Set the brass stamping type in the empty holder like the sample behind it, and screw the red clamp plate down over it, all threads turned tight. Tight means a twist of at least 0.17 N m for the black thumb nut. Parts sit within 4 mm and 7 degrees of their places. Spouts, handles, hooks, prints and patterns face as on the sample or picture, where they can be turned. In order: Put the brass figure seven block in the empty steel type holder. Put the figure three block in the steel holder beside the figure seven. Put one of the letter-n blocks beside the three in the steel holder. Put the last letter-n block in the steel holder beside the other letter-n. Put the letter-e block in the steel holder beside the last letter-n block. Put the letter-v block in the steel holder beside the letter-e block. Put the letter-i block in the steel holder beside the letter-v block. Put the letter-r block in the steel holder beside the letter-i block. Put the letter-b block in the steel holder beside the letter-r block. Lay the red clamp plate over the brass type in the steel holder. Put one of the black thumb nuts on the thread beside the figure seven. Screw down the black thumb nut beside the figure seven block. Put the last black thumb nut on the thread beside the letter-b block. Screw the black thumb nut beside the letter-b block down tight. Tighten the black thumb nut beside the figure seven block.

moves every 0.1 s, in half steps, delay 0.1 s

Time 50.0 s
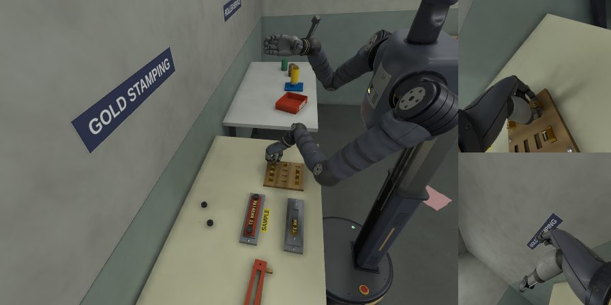C541 R541570470473483405407480530096t515488623i521606624m504606625r487607622l472604602e619643542 L537713472497599486597500476005t515468625i516439626m506456574r490460566l479461560e570655392

Lt501495498i501505498m500500499r500500499l500500499
Lt501491497i502509497m500500497r500500497l501500497
Lt501488496i502511496
L500494500m500500497r500500497l501499497
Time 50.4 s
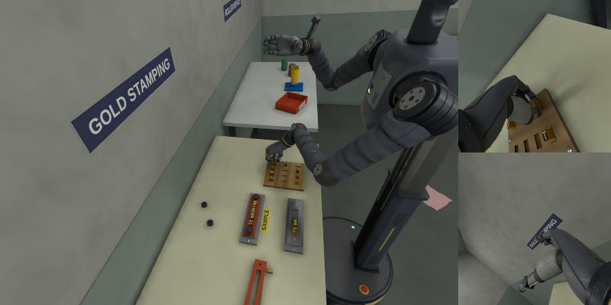C541 R541570470473483405407480530096t515488623i521606624m504606625r487607622l472604602e619643542 L537713472497599486597500476004t515467624i516441625m506456572r490460564l479461558e570655392

L500482500m500500497r500500497l501500497
L502466492500506500500m500500497l500500498
L504452474500518500500m500500497r500500497l500500498
L505452454500534500500
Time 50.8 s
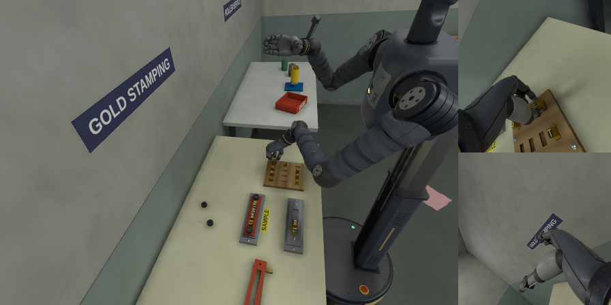C541 R541570471473483405407480530096t515488623i521606624m504606625r487607622l472604602e619643542 L537708471496599486596500472003t515466624i516441625m506456569r490460561l479461555e569655391

L507464434500550500500i501511496m500500497r500499497l500499498
L509478426500562498500e460472377
L509488428500566498500m500500497l500499498e460460379
L507496434500566500500m500500497r500499499e466452390
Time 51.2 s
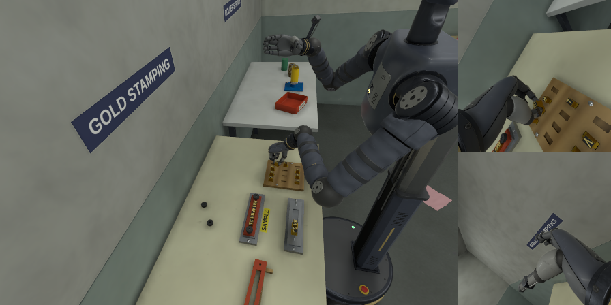C541 R541569470473483405407480530096t515488623i521606624m504606625r487607622l472604602e619643542 L539701459492599488582500442003t515467624i516441625m507456566r490459558l479460553e563652369

L507500440500564500500e471444400
L507500444500564498500
L507500444500566498500m500499499r499499499l500499499
L505502444500566498500
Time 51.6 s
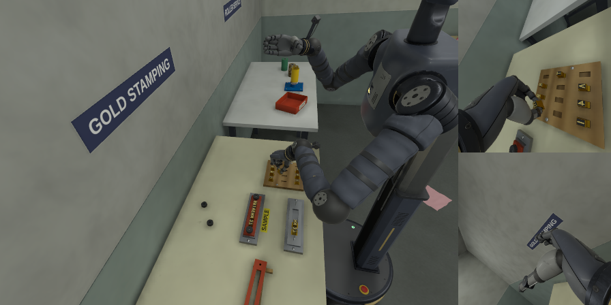C541 R541569470473483405407480530096t515488623i521606624m504606625r487607622l472604602e619643542 L541701444487599494539500408003t515467624i516441625m507456563r490458557l478459551e556640347

L505502446500566498500
L503500450500564498500
L503500454500560498500e450402491
L501500458500556498500e450404509
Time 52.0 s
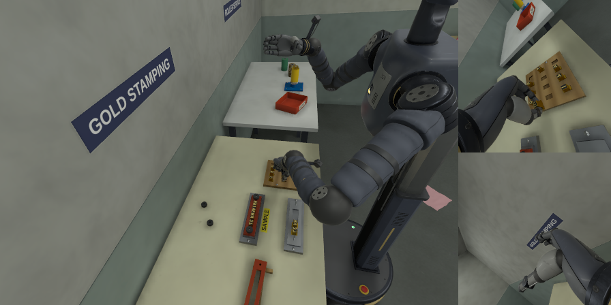C541 R541569470473483405407480530096t515488623i521606624m504606625r487607622l472604602e619643542 L542701434486599500497499400004t515467624i516441625m507455562r490458556l478458551e549623337

L497500460500550500500e460418515
L497500464500544500500e484458502
L497502462498546500500e506498488
L503502454500554498500
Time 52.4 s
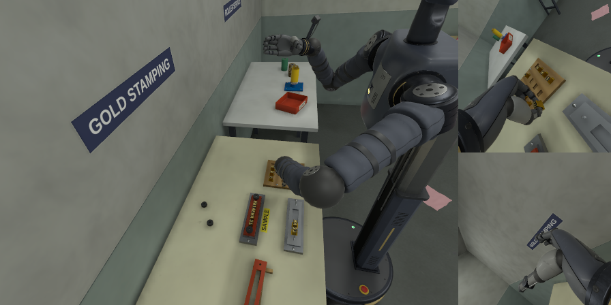C541 R541570470473483405407480530096t515488623i521606624m504606625r487607622l472604602e619643542 L543701425487599506456499410004t515467624i516441625m507455562r490458556l478458551e542608337

L505498450502562498500
L505498448502566500500
L505500446500568500500
L503500444498566500500e494494506
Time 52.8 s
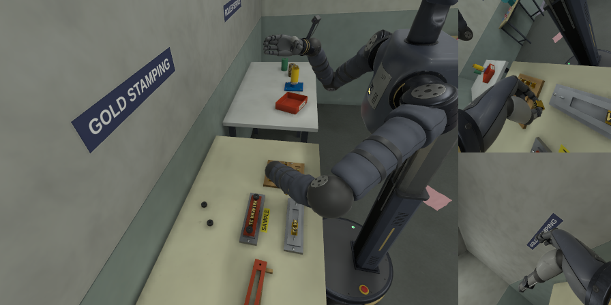C541 R541569470473483405407480530096t515488623i521606624m504606625r487607622l472604602e619643542 L544701415491599511424500435004t515467624i516441625m507455562r490458556l478458551e545610333

L503500442498566500500e490490510
L503500438500566500500e492488506
L505502432500566500500
L505504428498564502500
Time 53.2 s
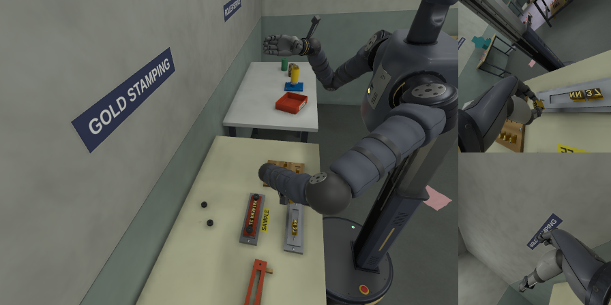C541 R541570470473483405407480530096t515488623i521606624m504606625r487607622l472604602e619643542 L545701402497599514402501479004t515467624i516441625m507455562r490458556l478458551e544609334

L507508430498558502500
L505514448498542500500
L502516470498524500500
L500510488
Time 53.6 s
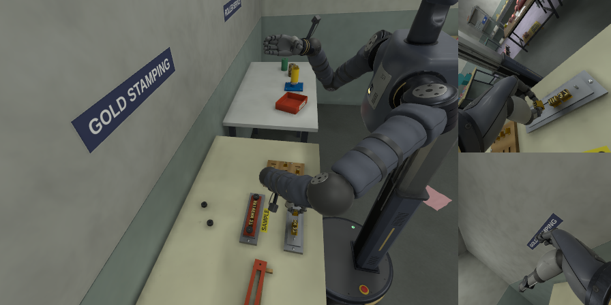C541 R541569470473483405407480530096t515488623i521606624m504606625r487607622l472604602e619643542 L547703388503599514402500521004t515467624i516441625m507455562r490458556l478458551e545608332

hold
L500500500
L500500500500502500500
hold
hold
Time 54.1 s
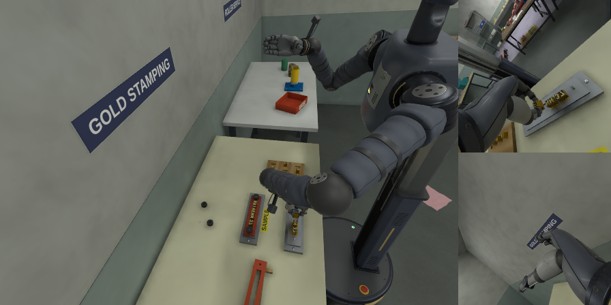C541 R541569470473483405407480530096t515488623i521606624m504606625r487607622l472604602e619643542 L547704387504599514403500524004t515467624i516441625m507455562r490458556l478458551e545608333

L500510500500498500500
L500518500500498498500
L500522498e494508514
L500522498498500498500e494508514
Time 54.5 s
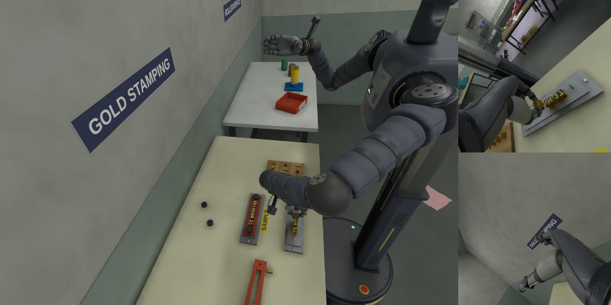C541 R541570470473483405407480530096t515488623i521606624m504606625r487607622l472604602e619643542 L547706387504599514403501524004t515467624i516441625m507455562r490458556l478458551e545610334

L500518498
L500516498500500500500
L500514498
L500512498
